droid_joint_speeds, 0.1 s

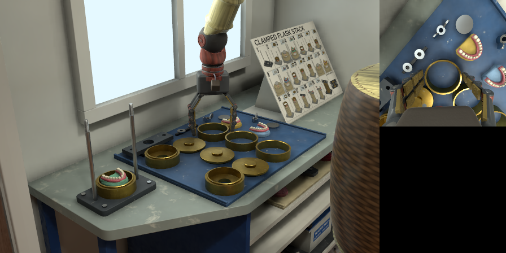R joints 8 51 32 65 0 30 29, 681 -94 31, 1 0 -100, -62 -79 -1, 105. Torso joints 444. Base. Camera -200 819 568, 68 -63 -38, -69 -73 -3

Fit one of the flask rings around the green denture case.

[0.00, 0.01, 0.00, -0.01, 0.00, 0.01, 0.00, 0.51, 0.000, 0.000, 0.000, 0.00]
